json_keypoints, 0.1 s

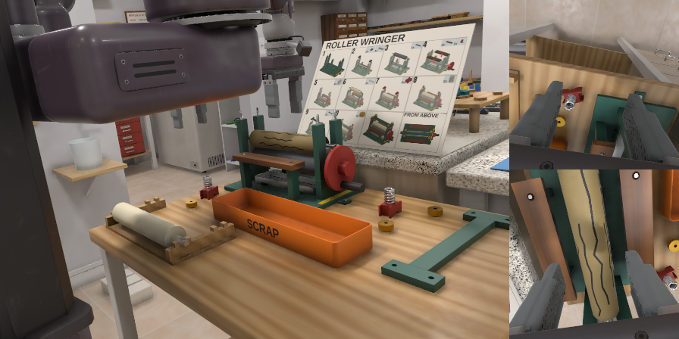R 518 57 196, -1 0 -100, -99 16 1, 62. L 449 306 179, -1 0 -100, 99 -16 -1, 62. Base. Camera -281 -523 324, 73 63 -26, 63 -77 -10
{"right": {"points": [518.9, 56.7, 315.5, 558.5, 50.0, 195.3, 477.9, 63.4, 195.8]}, "left": {"points": [449.5, 306.4, 298.9, 489.1, 299.6, 178.6, 408.4, 312.5, 179.1]}, "base": [0.0, 0.0, 0.000]}

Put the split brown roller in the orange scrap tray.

{"right": {"points": [519.8, 61.5, 303.4, 560.1, 56.0, 183.3, 479.4, 69.4, 183.5]}, "left": {"points": [451.2, 308.2, 301.1, 490.8, 301.0, 180.9, 410.2, 314.7, 181.4]}}
